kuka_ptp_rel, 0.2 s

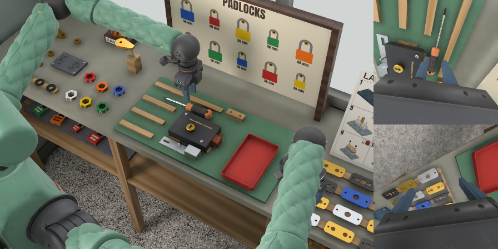R joints -17 116 16 111 112 -79 27, 641 -535 137, 0 0 -100, 0 100 0, 110. L joints 107 28 -99 105 -77 85 -1, 716 -12 98, 0 0 -100, 97 24 0, 32. Torso joints 458. Camera -81 -918 1361, 42 49 -76, 71 -70 -6

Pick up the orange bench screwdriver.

L: PTP_REL {A1 -0.22, A2 -0.76, A3 0.27, A4 -0.47, A5 0.12, A6 -0.04, A7 -0.41}
